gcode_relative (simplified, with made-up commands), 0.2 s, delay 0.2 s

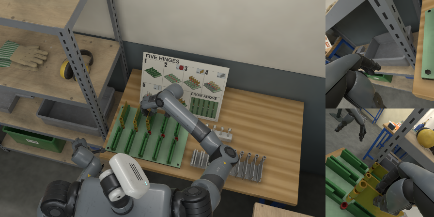R 578 13 137, -1 5 -100, 10 99 5, 0, tips 17 41 123, 24 55 124, 6 54 124, -13 42 56. L 386 295 56, 0 0 -100, -82 -57 0, 96, tips 17 13 122, 29 -106 123, 6 -107 125, -18 -107 121. Base. Camera -193 -179 1537, 50 8 -86, 11 -99 -3

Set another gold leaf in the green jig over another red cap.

T1 G91 G1 X3.1 Y-0.3 Z-8.5
